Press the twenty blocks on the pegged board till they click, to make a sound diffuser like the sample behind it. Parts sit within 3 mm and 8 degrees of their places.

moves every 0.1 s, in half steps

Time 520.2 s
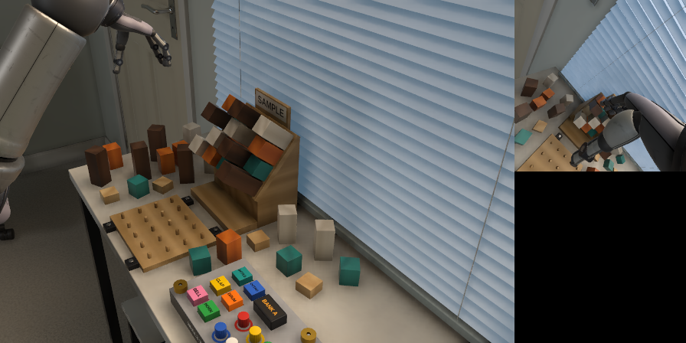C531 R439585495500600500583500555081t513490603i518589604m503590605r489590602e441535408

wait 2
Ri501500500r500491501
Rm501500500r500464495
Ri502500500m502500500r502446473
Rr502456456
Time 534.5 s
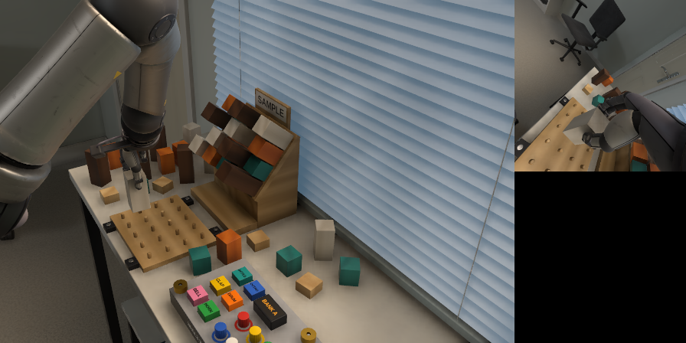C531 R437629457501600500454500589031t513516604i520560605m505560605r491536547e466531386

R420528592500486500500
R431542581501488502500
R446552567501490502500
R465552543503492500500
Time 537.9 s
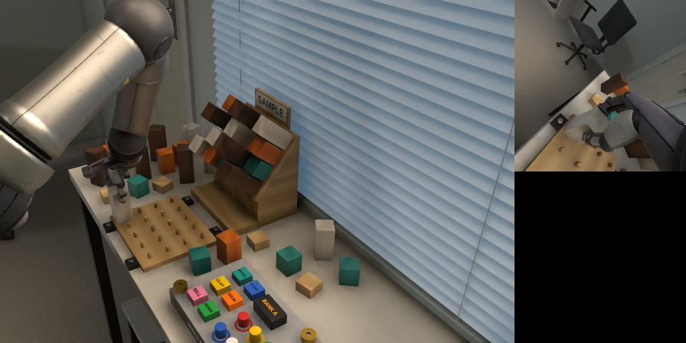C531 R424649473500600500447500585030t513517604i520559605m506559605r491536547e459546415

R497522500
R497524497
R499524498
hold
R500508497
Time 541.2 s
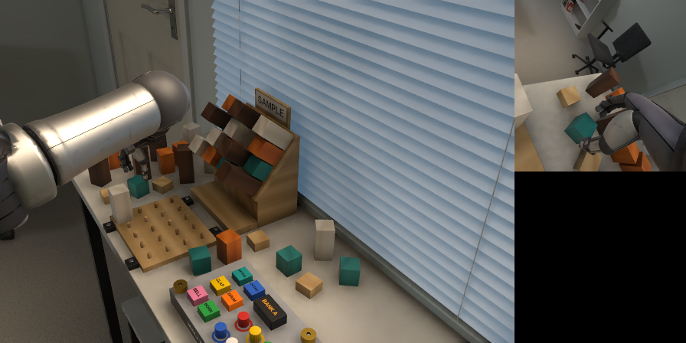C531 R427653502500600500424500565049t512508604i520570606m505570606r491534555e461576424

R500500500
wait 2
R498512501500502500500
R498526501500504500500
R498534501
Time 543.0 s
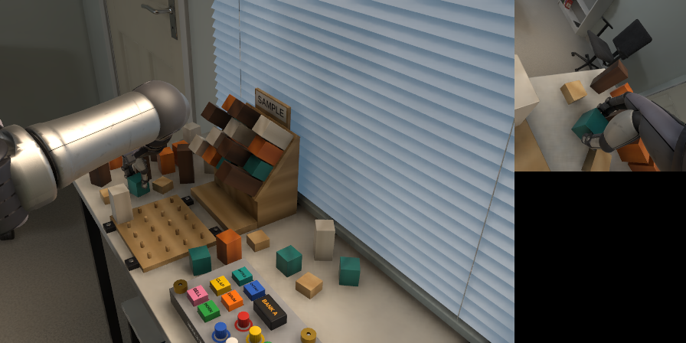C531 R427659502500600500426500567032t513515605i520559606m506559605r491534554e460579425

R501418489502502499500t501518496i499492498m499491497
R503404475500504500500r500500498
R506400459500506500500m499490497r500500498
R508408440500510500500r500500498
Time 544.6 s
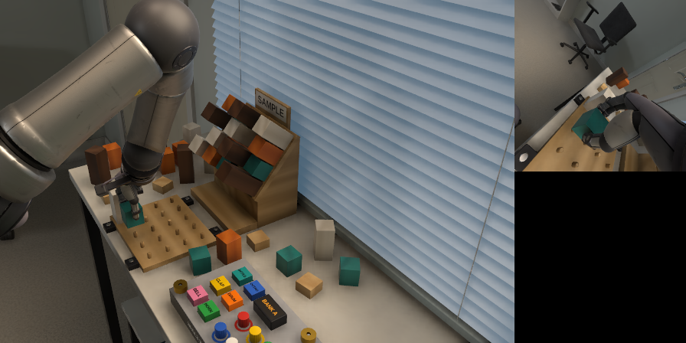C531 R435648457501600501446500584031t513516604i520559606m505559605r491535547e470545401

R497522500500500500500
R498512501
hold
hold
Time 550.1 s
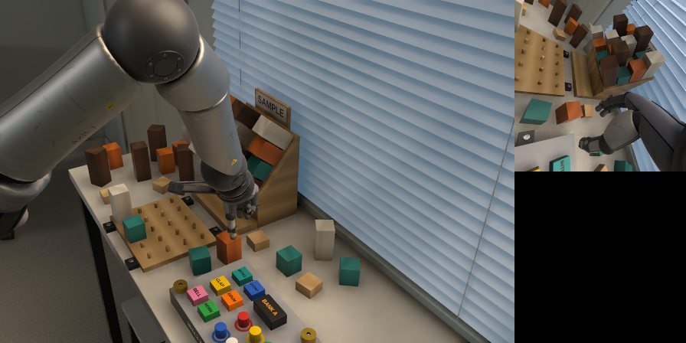C531 R492640433500600500530500595050t513508605i520570605m505571606r491534555e473536370

R593506459500542500500
R592514462500542500500
R592524462500542500500
R591536463500540500500
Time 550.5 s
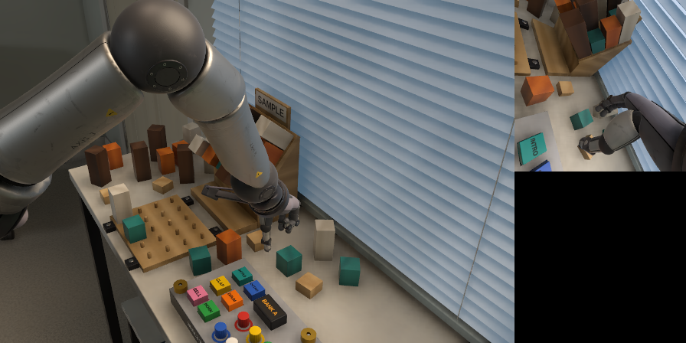C531 R509642426500600501554500584050t513508605i520570605m505571606r491534555e475538369

R578550466499536498500
R561558474499528498500
R537558483499518498500
R521550491
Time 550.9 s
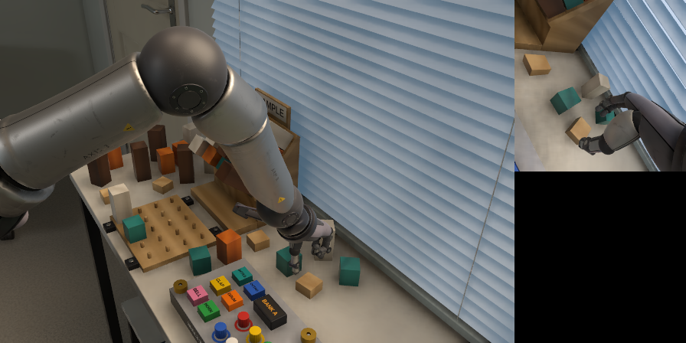C531 R521651421500600500568500573050t513508605i520570605m505571606r491534555e480546372

R507536497500504500500
R500522500
R498510501
R498504501
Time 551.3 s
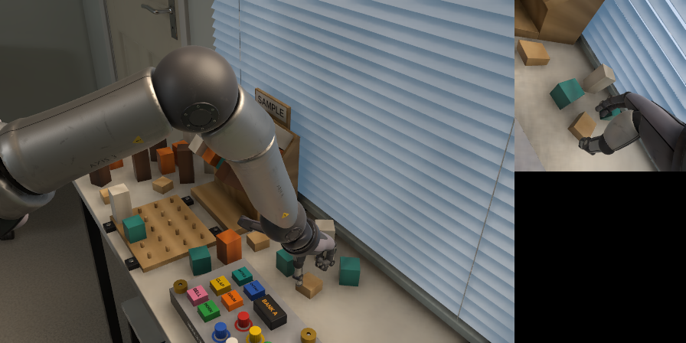C531 R523658420499600500570500571050t513508605i520570605m505571606r491534555e482551373

hold
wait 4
R496498501
hold
hold
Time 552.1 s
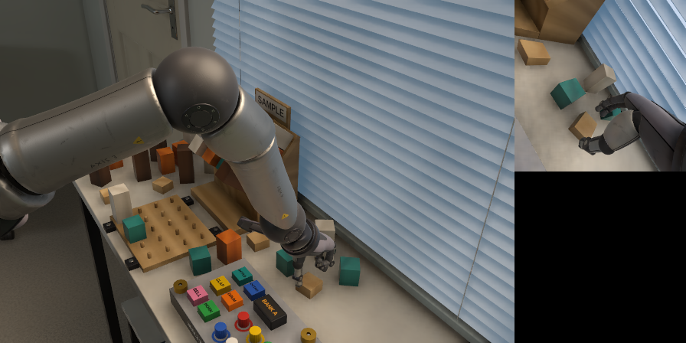C531 R523658420500600500570500571050t513508605i520570605m505571606r491534555e482551373

R498498501
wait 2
R498510501
R498522504499500498500
R497530503
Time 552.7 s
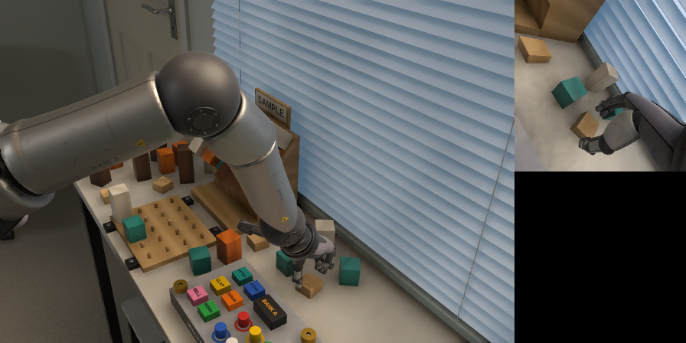C531 R523660420500600500570500571050t513508605i520570605m505571606r491534555e483552374

R498530501
R498520501
Re506516482
Re506512472
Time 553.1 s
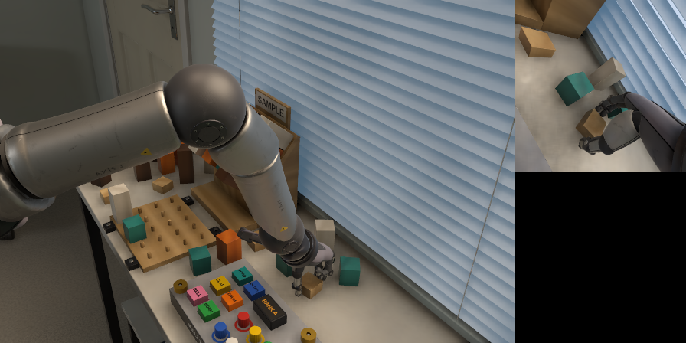C531 R523664421500600500570500571050t513508605i520570605m505571606r491534555e484556374

Re505512465
Rt500505500i500495500m500495500
R498502501
R498506501i500495500m500494500
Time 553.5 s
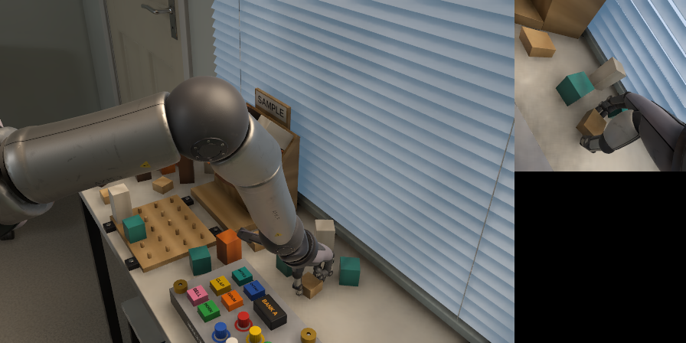C531 R523664421500600500570500571042t513512605i520566606m505567606r491534555e485558370

Rt500504500i500495500m500494500
Rt500504500i500495500m500494500
Rt500504500i500495500m500494500
Rt500504500i500494500m500494500
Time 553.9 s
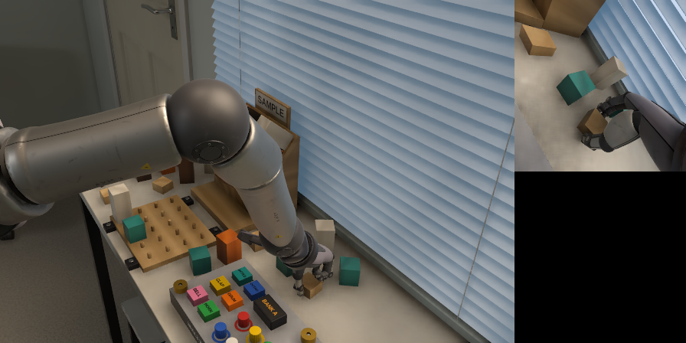C531 R523665421500600500570500571034t513514605i520561606m505561606r491534555e485558370

Rt499500500i500499500m500499500
R497492500t500507499i500498499m500497498
R497476500t501513498i499496499m500495498r500500498
R494454502t502518496i499493498m500492497
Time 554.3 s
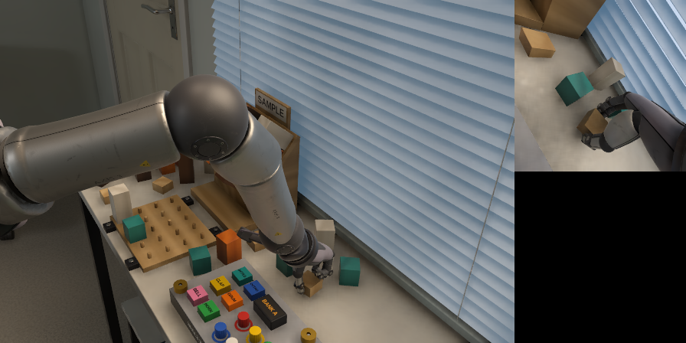C531 R523663420500600500570500571032t513515605i520560605m505560605r491534554e485557370

R487430506r500500497
R472414510500502500500t501517496i499491498m500491497
R450408517500504500500r500500498
R428412525500506500500r500500498
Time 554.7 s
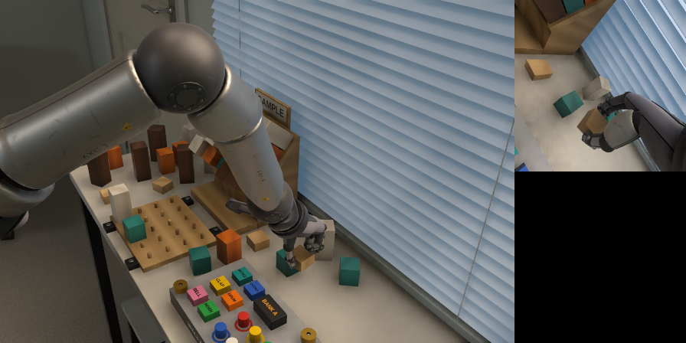C531 R517648423500600500571500570031t513516604i519560605m505560605r491534552e479544371

R410428531500508500500
R398446536500508500500r500500498e440430543
R389466538500510500500e445446549
R385480539500510500500r500501498e447458558
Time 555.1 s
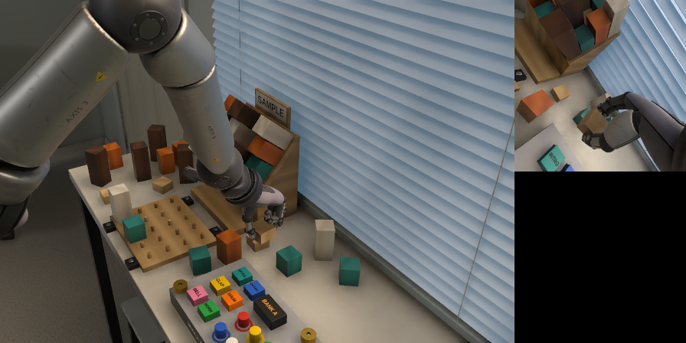C531 R498639429500600501575499566031t513516604i519560605m505560605r491534550e468531379

R383490540498510501500e449470564
R382498541497508500500
R382506541497508500500i500491498r500501499
R382510541500508500500
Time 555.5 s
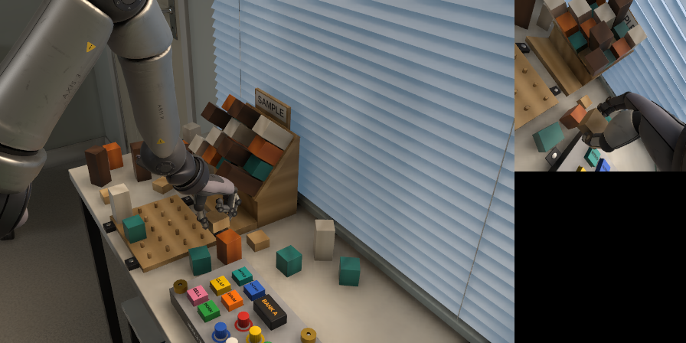C531 R477639436501600499579500562031t513516604i520560605m505560605r491535548e458526391

R383512540500508500500
R383514540500508500500
R383516540500510500500r500501499e453516569
R388520539500510500500e479528557
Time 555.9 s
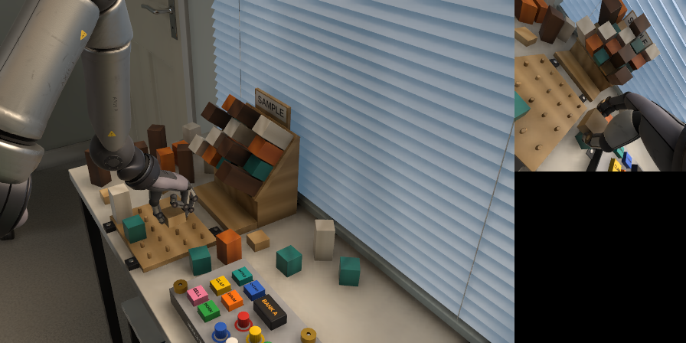C531 R456641443501600500582499557031t513516604i520560605m505560605r491536547e447527405

R398522533500508500500e506542549
R416524529501506502500e522552544
R438528522501504502500e532556536
R460528514e531552526
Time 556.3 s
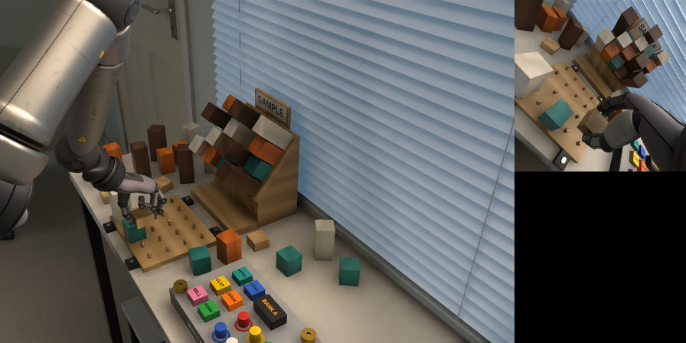C531 R442646448501600500584499554031t513516604i520560605m505560605r491536547e450535414

R481522508e528542516
R493516503e526530507
Re524522501
R500504500
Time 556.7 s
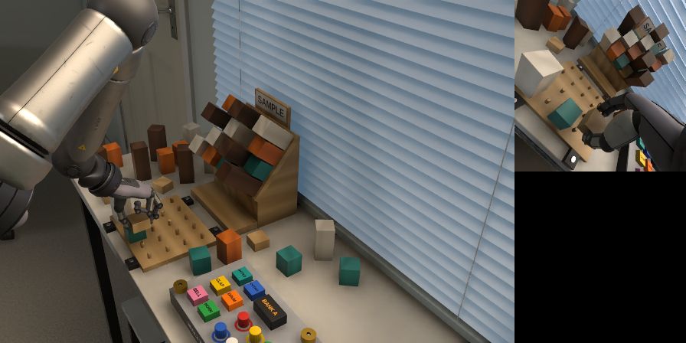C531 R440649448501600500584499554031t513516604i520560605m505560605r491536547e454542416

R500502500
hold
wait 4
R500500500
R502500499
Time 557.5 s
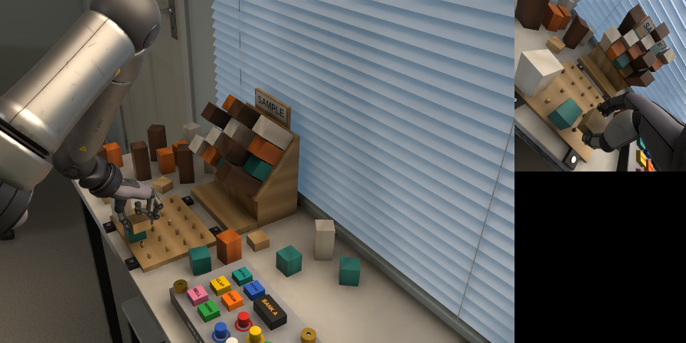C531 R440649448501600500584499554031t513516604i520560605m505560605r491536547e455543416

hold
hold
hold
R498520501e506522511
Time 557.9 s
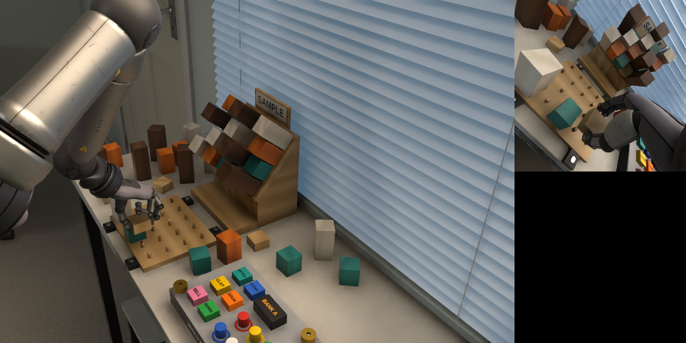C531 R441650448501600500584499554031t513516604i520560605m505560605r491536547e455543416

R498540501e517546517
R497546500e522556518
R498538501e520550512
R500524500e513532507
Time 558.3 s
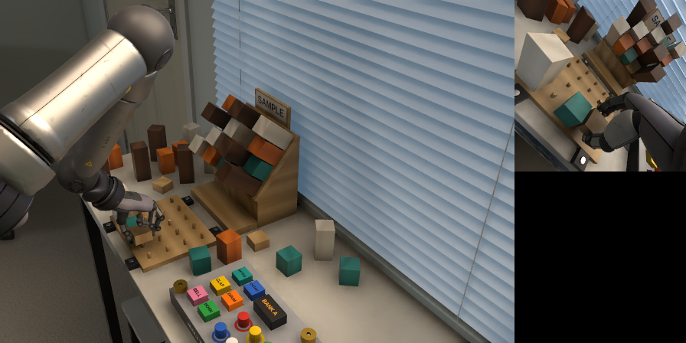C531 R440656448501600500584500554031t513516604i520560605m505560605r491536547e458551419

R500516500e507520505
R500508500e508514501
R497508500t502516496e512518498
R500506500e516520495
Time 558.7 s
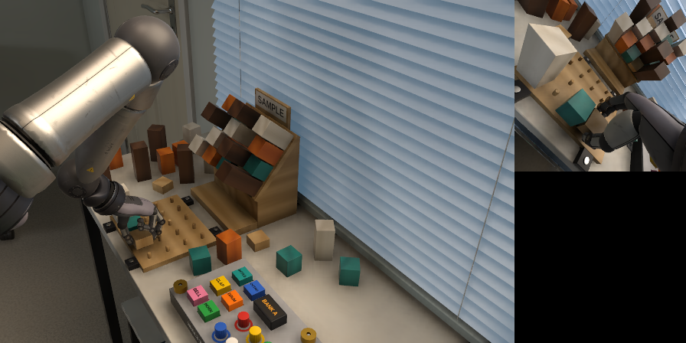C531 R440659448501600500584499554031t513516604i520560605m505560605r491536547e460554419

R498508501e515520496
Re510514497
hold
hold
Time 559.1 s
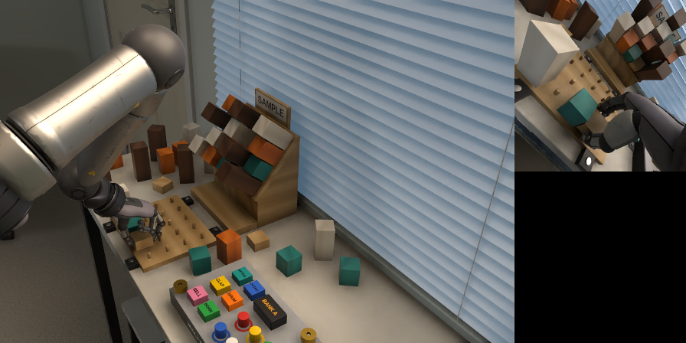C531 R440660448501600500584499554031t514516604i520560605m505559605r491536547e462557418

R499504498t502521495i498489498m499490497
R499510498t503531489i498484495m499484494
R500518500t503536486i497481494m499482493
R500520500t503537486
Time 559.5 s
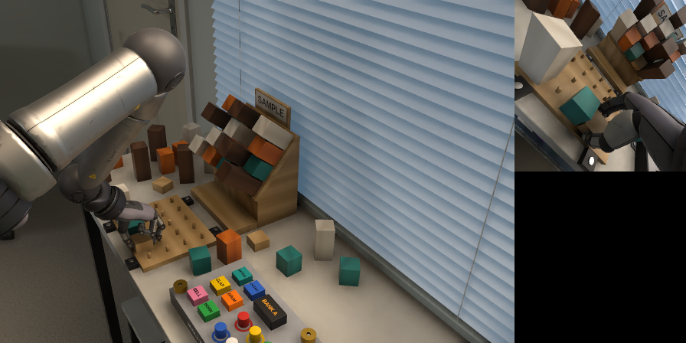C531 R440662448501600500584499554030t514516604i520559605m505559605r491536547e462559419

R500522500i498481494
R499524498
hold
R499518498
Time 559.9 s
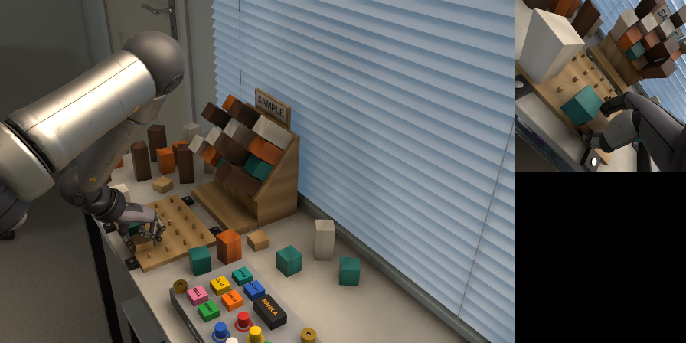C531 R440663448501600501584499553029t514516604i520559605m504558605r491536547e462560420

R499506498
R499494498
R499492498
R499492498
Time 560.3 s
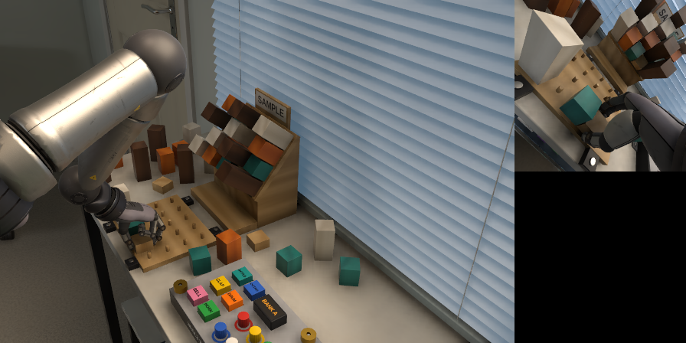C531 R440662448501600500584499554030t514516605i520559605m505558605r491536547e462559419

hold
Rm500482492
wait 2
R500496500t500520495i499490498m500490497
R500498500t499500500i499500500m499500500
Rt500499500i500502500m499501500
R499496498t500498500i500503500m499503500
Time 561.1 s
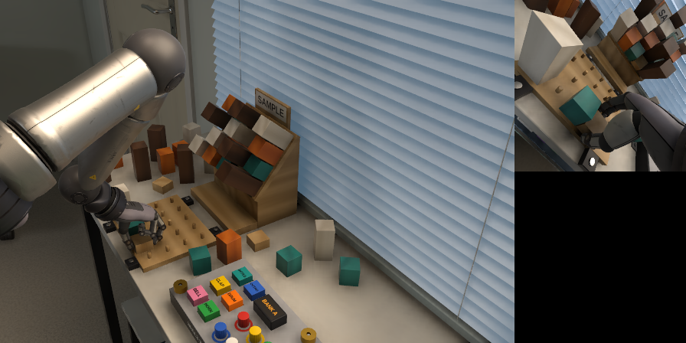C531 R440662448501600500584499554034t514514605i520561605m505560605r491536547e462559419

R499482498t500498500i500504500m500504500
R500462500t500493499i500507500m500508500r500499502
R504436499t499496500i500505500m501506500r500498505
R513418494498502501500t499498500r500498506
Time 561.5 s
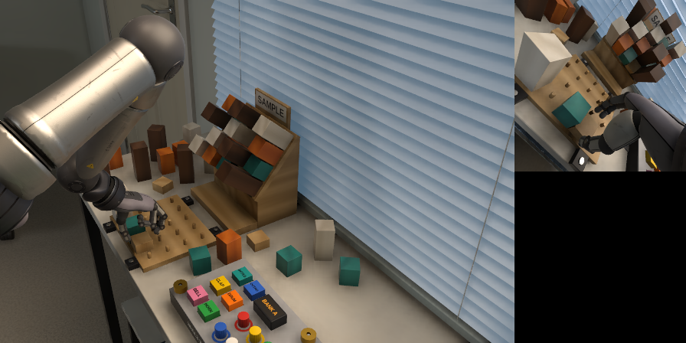C531 R441654448501600500584499553045t514509605i520567605m505567606r491535550e462554416

R537414486t499499500i500503500m501504500r500499505
R567422477t499499500i500503500m500503500r500500504e531430404
R594450471500502500500e540452396
R611478470
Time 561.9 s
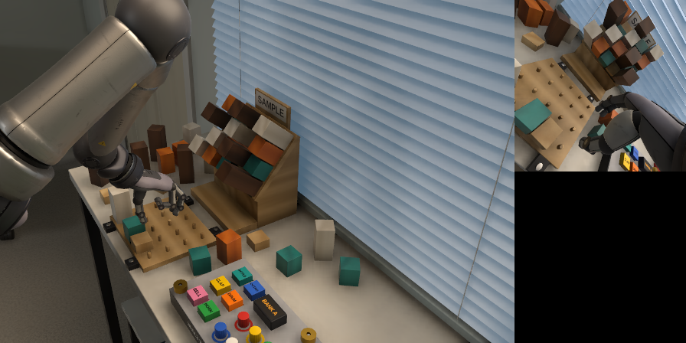C531 R451643445500600500585500553049t513508605i520570605m505570605r491534555e467541401

R619498476500502500500
R623504491500502500500
R623504509500504500500
R621506526
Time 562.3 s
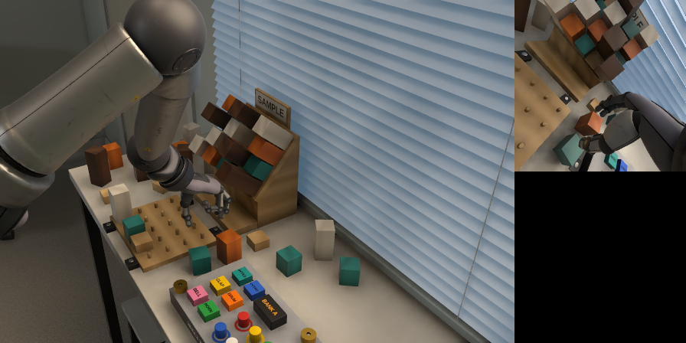C531 R476643443500600500586501551049t513508605i520570605m505570605r491534555e473540388

R618512539
R610522545502502499500e518534513
R591538540e520548522
R571554531502502499500e523558525
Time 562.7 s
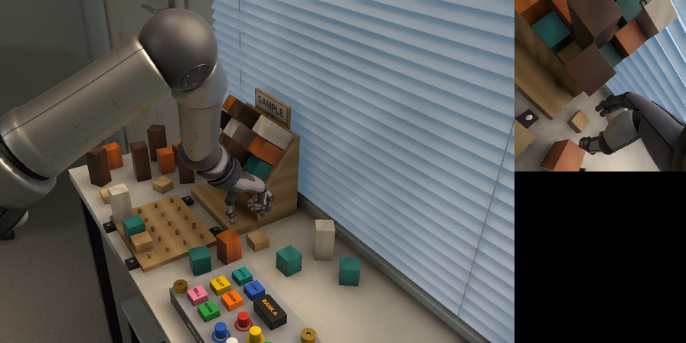C531 R495648451500600500587500550049t513508605i520570605m505570605r491534555e476545389

R542556520e520556522
R522550511
R505536503
R498524501
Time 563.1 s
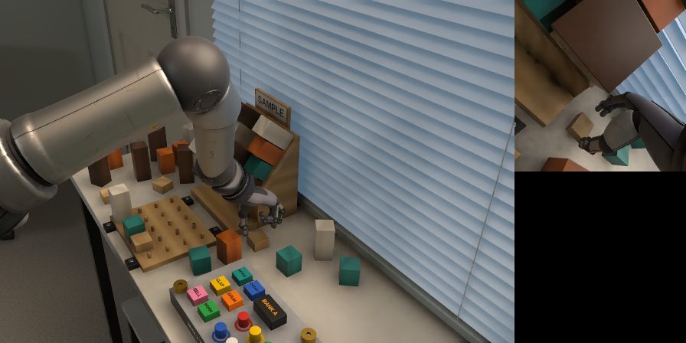C531 R500657453500600500587500550049t513508605i520570605m505570605r491534555e479554393

R498512501
hold
hold
R497500500
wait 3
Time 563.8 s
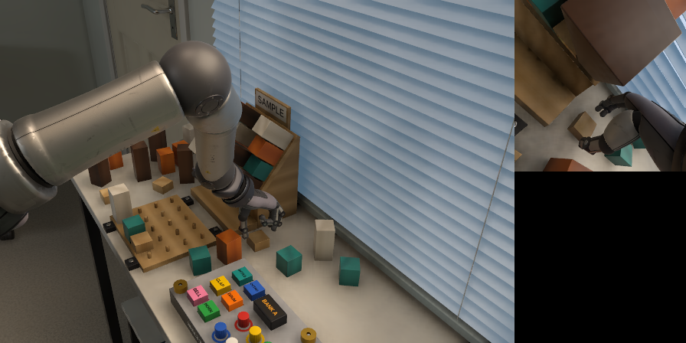C531 R499658453500600500587500550049t513508605i520570605m505570605r491534555e479555393

R497510503
R495522504498502501500
R497530503
R498530501t500504500i500496500m500496500
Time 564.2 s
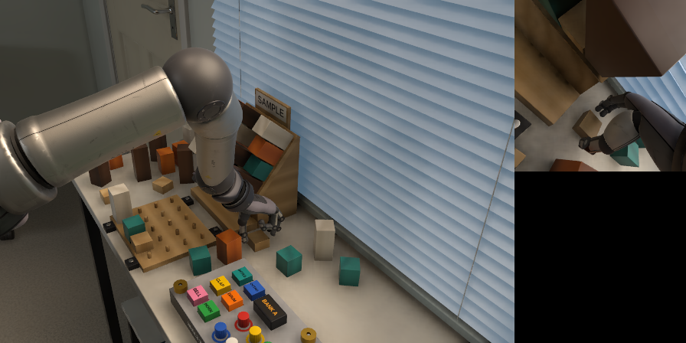C531 R499662453499600500587501549049t513508605i520570605m505570605r491534555e480558395

R498524501t500505500i500495500m500495500
R498516501i500495500m500495500
Rt500504500i500495500m500495500
Rt500504500i500495500m500494500
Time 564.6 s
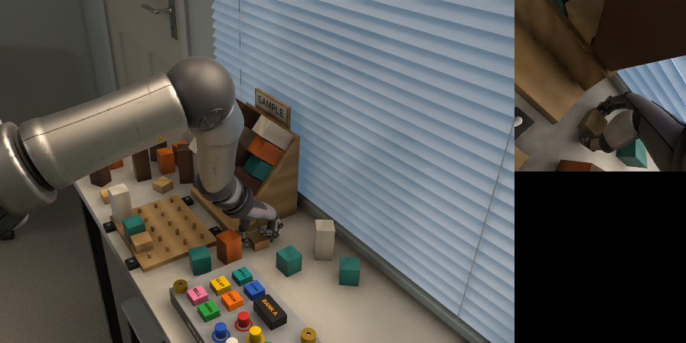C531 R499665453499600500587501549038t513513605i520564606m505564606r491534555e480561396

Rt500504500i500495500m500495500
Rt500504500i500494500m500494500
Rt499500500i500497500m500499500
R497496500t500506499m500497499
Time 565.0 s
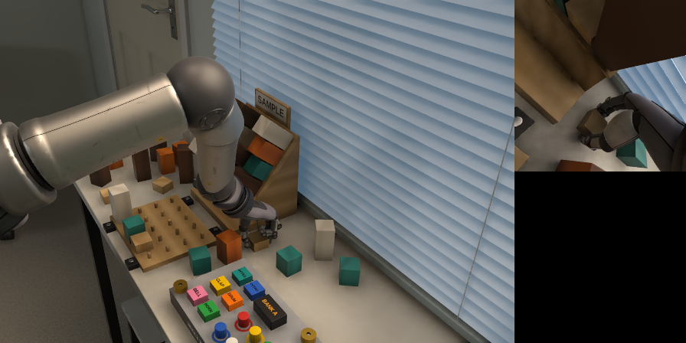C531 R499665453499600500587501549034t513514605i520560606m505560606r491534555e480561396

R497480500t501513498i499496499m500495498r500500498
R497458500t502518496i499493498m500493497
R496430498r500500498
R488410494t501517496i499491498m500491497r500500498
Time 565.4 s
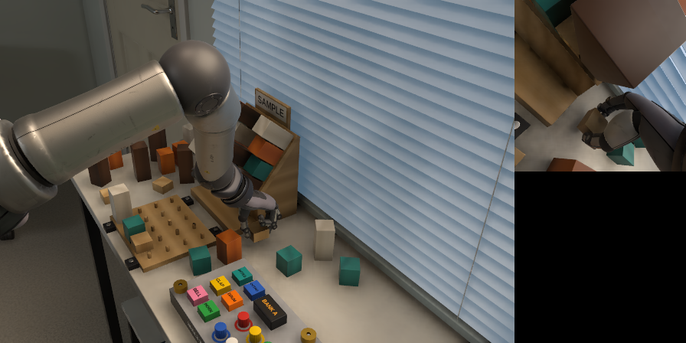C531 R499657453499600500587501549031t513516604i520560605m505560605r491534553e479556395

R472394487500498500500r500500498e473414463
R450394479r500500498e468414457
R421422466499498498500e472432458
R399462458499498498500r500500498
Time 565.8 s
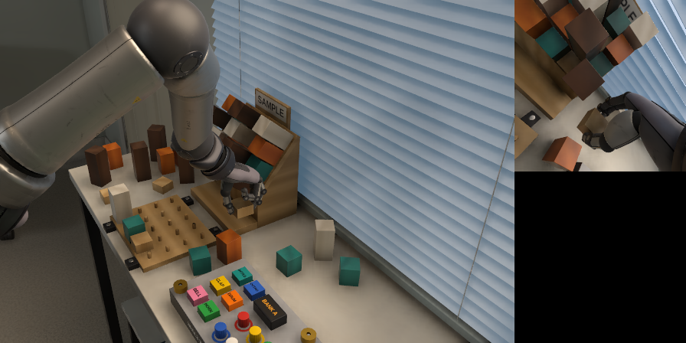C531 R489640448500600500587500550031t513516604i520560605m506560605r491534551e474541388

R383500460499496498500
R379522477
R384534511500496500500r500501498
R397538547500496500500
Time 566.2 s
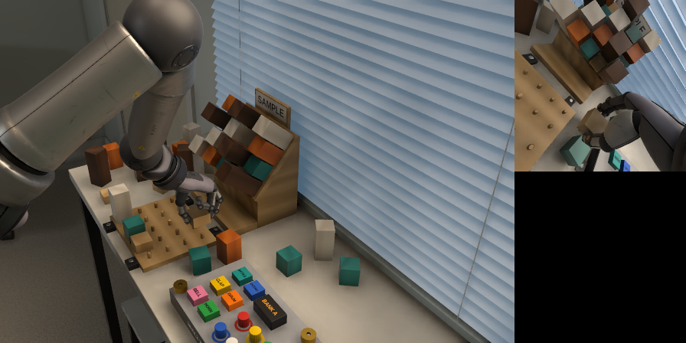C531 R470643445501600500586499552031t513516604i520560605m506560605r491535549e472540391

R420540569
R438542573498498501500
R460544555r500501499
R476542534500498500500
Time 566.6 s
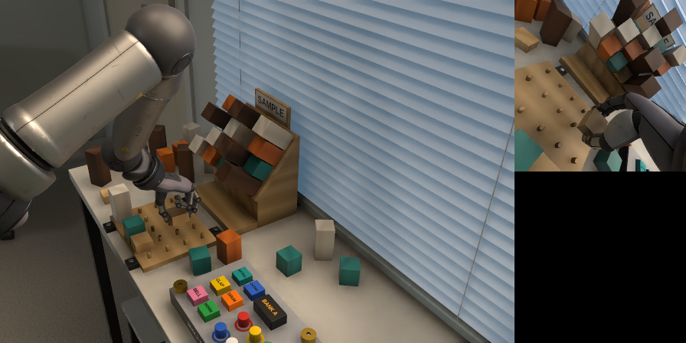C531 R458652457501600499585500553031t513516604i520560605m506560605r491536547e467548408

R490534516
R497524505
R498512501
R500506500
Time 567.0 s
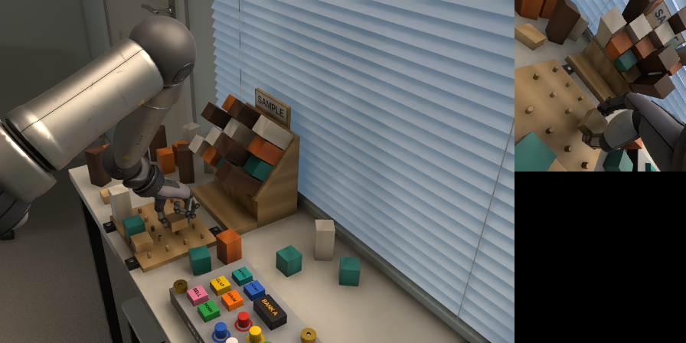C531 R457656458501600499585500553031t513516604i520560605m506560605r491536547e467553411

hold
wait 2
R498504501501500502500
R498508501503502500500
R498510501
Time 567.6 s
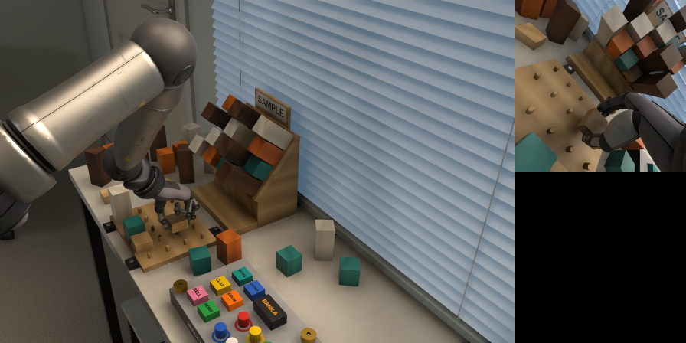C531 R457657458500600500585500553031t513516604i520560605m506560605r491536547e467554412

R498510501
R498508501
R499506498
R499506498
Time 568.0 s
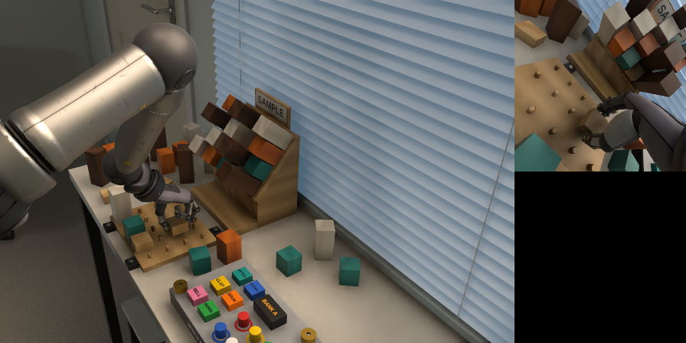C531 R457659459501600501585499553031t513516604i520560605m506560605r491536547e467555412

R499508498
R498506501
hold
hold
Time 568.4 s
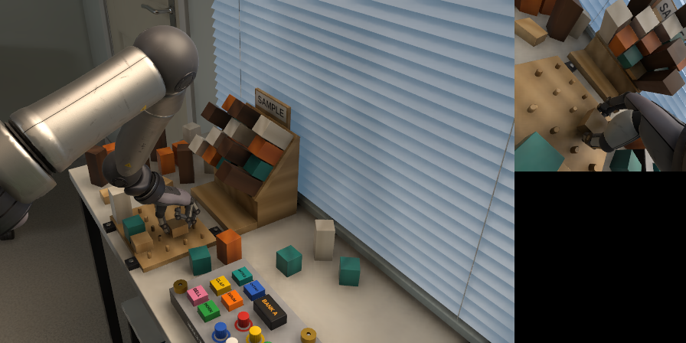C531 R457660459501600501585499553031t513516604i520560605m506560605r491536547e467556413

hold
R500504500t502521495i499489497m499490497
R500510500t503532489i499484495m499484494e507514499
R499516498t504536486i498481494m499482493
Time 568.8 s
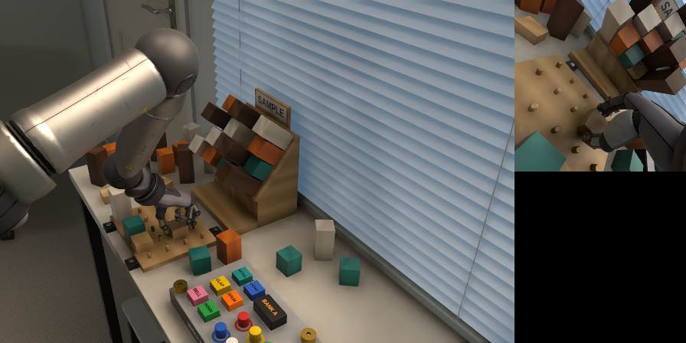C531 R457661458500600500585499553030t513516604i520559605m505559605r491536547e468557413

R499520498t504537485
R498520501
R498524501
R500524500
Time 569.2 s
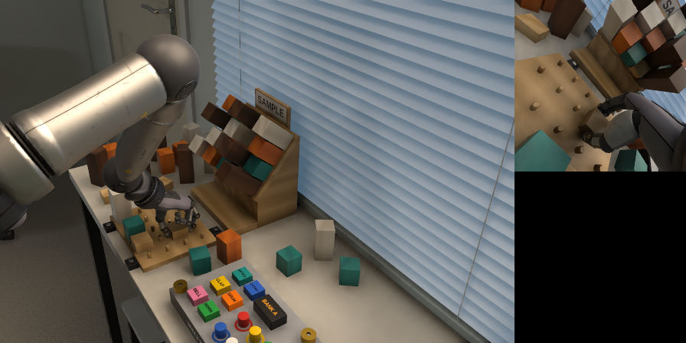C531 R457663459501600501585498553029t513517604i520559605m505559605r491536547e468559414

R500518500
R500506500
R499494498
R499492498
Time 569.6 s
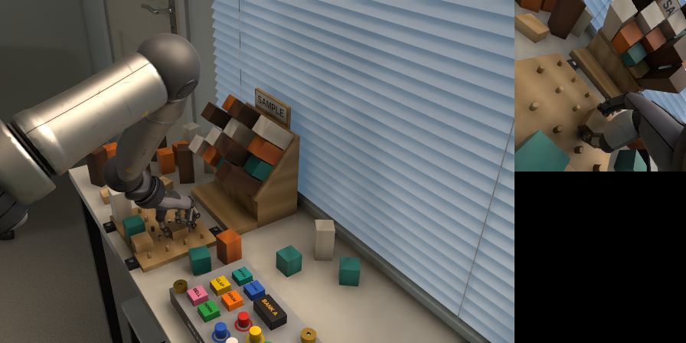C531 R457662459501600501585499553030t513517604i520559605m505559605r491536547e468559413

R499492498
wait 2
R500496500t502528491i498486496m499486495
R500498500t500510498i499495499m500495499
Rt500499500i500501500m500501500
